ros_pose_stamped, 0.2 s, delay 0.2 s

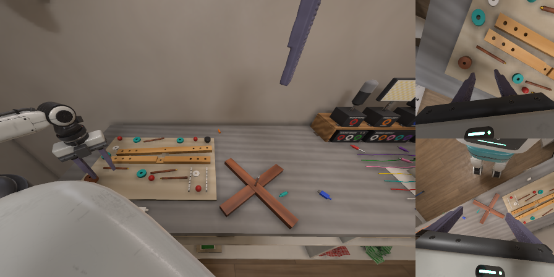R 372 8 475, 0 0 -100, 0 100 0, 128. L 174 587 75, 1 -1 -100, 95 -32 1, 56. Base. Head 36 40. Camera 139 49 531, 62 44 -64, 58 -81 0
right_pose: {position: {x: 0.3722, y: 0.0076, z: 0.4748}, orientation: {x: 0.000, y: -1.000, z: 0.000, w: 0.000}}
right_gripper: {position: 0.1280}
left_pose: {position: {x: 0.1736, y: 0.5874, z: 0.0750}, orientation: {x: 0.811, y: 0.585, z: 0.000, w: 0.006}}
left_gripper: {position: 0.0564}
base: {forward: 0.0000, left: 0.0000, turn_left: 0.000}
head: {pan: 0.620, tilt: 0.700}

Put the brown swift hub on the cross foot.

right_pose: {position: {x: 0.3723, y: 0.0074, z: 0.4739}, orientation: {x: 0.000, y: -1.000, z: 0.000, w: 0.000}}
left_pose: {position: {x: 0.1337, y: 0.6432, z: 0.0754}, orientation: {x: 0.812, y: 0.584, z: 0.001, w: 0.000}}
base: {forward: 0.0001, left: 0.0000, turn_left: 0.000}
